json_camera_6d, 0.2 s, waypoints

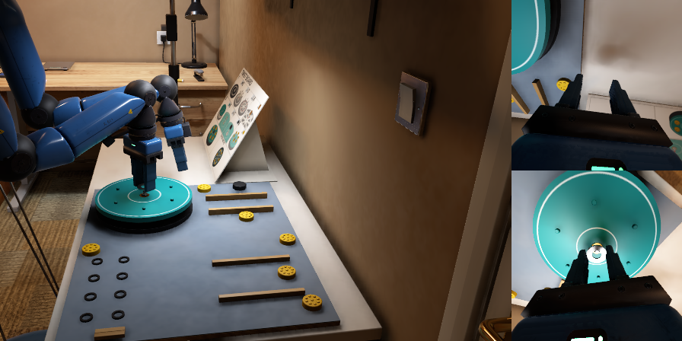R -279 32 1220, -5 92 39, -75 -29 60, 34. L -215 -23 1416, 16 90 41, -17 -39 91, 50. Base. Camera 1388, 4 -92 -39
{"right": {"position": [-0.279, 0.032, 1.220], "rotation": [-0.662, 0.264, -0.702, -0.748, -0.289, 0.597], "gripper": 0.034}, "left": {"position": [-0.215, -0.023, 1.416], "rotation": [-0.972, 0.218, -0.091, -0.172, -0.387, 0.906], "gripper": 0.050}, "base": [0.000, 0.000, 0.000]}

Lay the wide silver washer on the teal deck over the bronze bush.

{"right": {"position": [-0.280, 0.033, 1.220], "rotation": [-0.661, 0.264, -0.703, -0.749, -0.290, 0.596], "gripper": 0.024}, "left": {"position": [-0.215, -0.023, 1.417], "rotation": [-0.972, 0.218, -0.091, -0.172, -0.387, 0.906], "gripper": 0.050}, "base": [0.000, 0.000, 0.000]}
